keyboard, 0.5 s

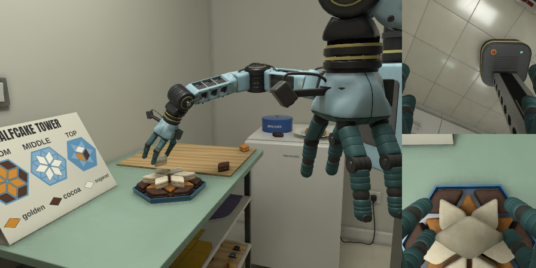R -163 295 1073, -44 88 20, 40 -1 92, 69, tips 19 -43 131, 19 42 132, -19 44 131, -19 -44 131. L 168 148 372, 0 100 0, -12 0 99, 112, tips 19 66 131, 19 -66 131, -19 -66 131, -19 66 131. Base. Camera 419, -1 21 98, 100 4 0

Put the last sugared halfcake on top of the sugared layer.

R> f26 z9 thumb 0 -6 0 index 0 7 0 middle 0 7 1 ring 0 -6 1
